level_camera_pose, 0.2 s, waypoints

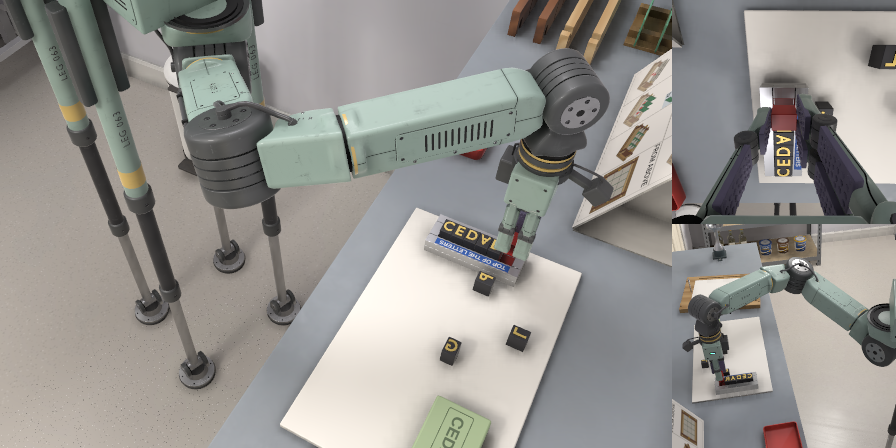R 243 703 564, 0 100 0, -48 0 -88, 23. Base. Camera 786, 0 77 64, 100 0 0
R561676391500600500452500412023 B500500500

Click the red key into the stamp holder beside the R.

R561676391499600500451500413000
